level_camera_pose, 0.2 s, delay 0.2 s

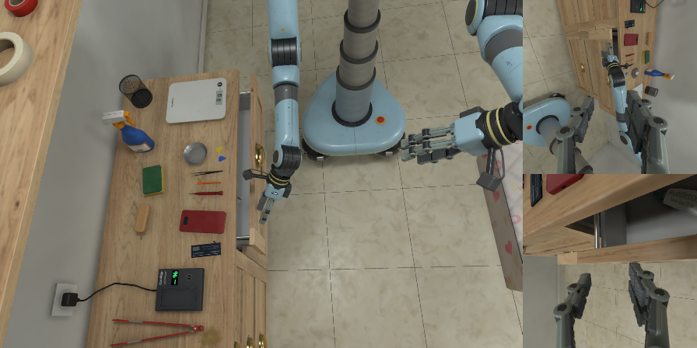R -189 1120 298, -43 73 -52, -2 57 82, 50. L 189 711 301, -70 71 6, -70 -70 12, 42. Camera 1878, -16 92 36, 99 17 0
R453780325457573448498557582050 L547678325430571506430430512042

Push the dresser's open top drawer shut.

R439781324445573460498547588050
